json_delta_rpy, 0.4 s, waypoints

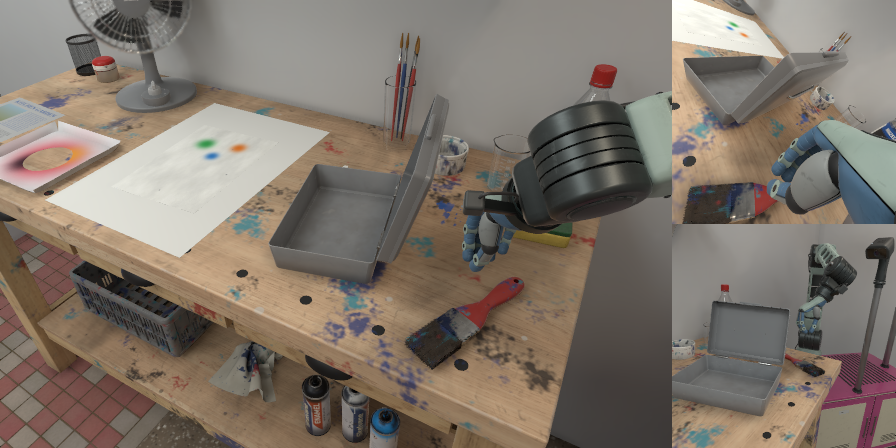R 510 393 138, -3 16 -99, 97 -24 -7, 6, tips 13 33 103, 17 50 105, 3 52 105, -10 51 103, -23 53 92. Camera 121 672 547, 76 -20 -62, -27 -96 -1

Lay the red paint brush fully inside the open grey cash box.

{"arm": {"position": {"x": 5.4, "y": -9.5, "z": -10.0}, "rotation": {"roll": 0.0, "pitch": 0.0, "yaw": 0.2}, "grip": 0.57, "thumb": {"thumb_x": -0.8, "thumb_y": -23.4, "thumb_z": 1.7}, "index": {"index_x": 0.0, "index_y": 20.0, "index_z": 1.0}, "middle": {"middle_x": 0.0, "middle_y": 17.5, "middle_z": 0.9}, "ring": {"ring_x": 0.0, "ring_y": 18.5, "ring_z": 0.0}, "little": {"little_x": -1.1, "little_y": 16.6, "little_z": 0.1}}}
